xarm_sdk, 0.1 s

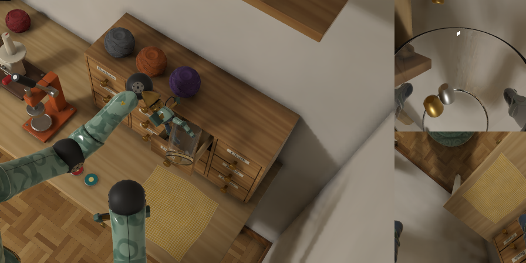R 353 59 421, 0 0 -100, 0 100 0, 83, tips 0 -50 96, 0 49 97. L 515 290 342, 56 -70 -44, 37 -27 89, 68, tips 0 39 97, 0 -41 97. Camera 355 -226 1361, 17 45 -87, 98 -19 9
right.set_servo_cartesian([353.4, 58.9, 421.0, -179.9, -0.1, -180.0])
right.set_gripper_position(850)
right.move_thumb(0.0, -49.5, 96.4)
right.move_index(0.0, 49.0, 96.9)
left.set_servo_cartesian([515.1, 290.3, 342.5, 116.4, 6.3, 41.6])
left.set_gripper_position(699)
left.move_thumb(0.0, 38.6, 97.0)
left.move_index(0.0, -40.8, 97.0)

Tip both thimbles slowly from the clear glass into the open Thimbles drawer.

right.set_servo_cartesian([353.4, 58.8, 421.0, -179.9, 0.0, -180.0])
left.set_servo_cartesian([517.0, 293.5, 340.5, 114.7, 10.1, 41.3])
left.set_gripper_position(551)
left.move_thumb(0.0, 5.1, 91.9)
left.move_index(0.0, 10.4, 83.1)
